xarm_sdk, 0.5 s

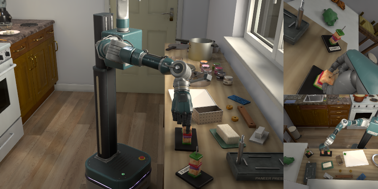R 719 -474 939, 9 5 -99, 47 -88 0, 16, tips 16 26 124, 15 67 125, 7 45 62, -10 43 56, -22 42 51. Base. Camera 1142 -1424 1500, -51 77 -38, 83 56 1
arm.set_servo_cartesian([718.6, -473.6, 939.2, 180.0, -5.9, 28.2])
arm.set_gripper_position(139)
arm.move_thumb(15.8, 25.6, 124.1)
arm.move_index(15.0, 67.5, 125.3)
arm.move_middle(6.6, 45.1, 62.4)
arm.move_ring(-10.0, 43.1, 55.8)
arm.move_little(-21.8, 41.5, 51.2)
base.move(0.0, 0.0, 0.0)

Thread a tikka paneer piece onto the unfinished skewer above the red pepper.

arm.set_servo_cartesian([717.1, -471.5, 981.0, 180.0, -5.8, 28.7])
arm.set_gripper_position(264)
arm.move_thumb(14.9, 15.6, 124.2)
arm.move_index(15.0, 77.3, 125.4)
arm.move_middle(6.6, 43.5, 70.3)
arm.move_ring(-10.0, 40.8, 61.7)
arm.move_little(-21.4, 39.9, 55.8)
base.move(0.0, -0.1, 0.0)
